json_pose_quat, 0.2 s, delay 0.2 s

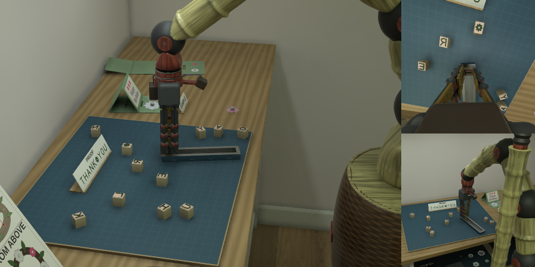R 630 8 51, 1 0 -100, 25 -97 0, 23. Base. Camera 331 1352 811, 14 -87 -47, -99 -16 1
{"arm": {"position": [0.630, 0.008, 0.051], "rotation": [0.001, -0.992, -0.125, -0.004], "gripper": 0.023}, "base": [0.000, 0.000, 0.000]}

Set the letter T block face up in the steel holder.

{"arm": {"position": [0.630, 0.007, 0.051], "rotation": [0.000, -0.992, -0.125, -0.003], "gripper": 0.038}}
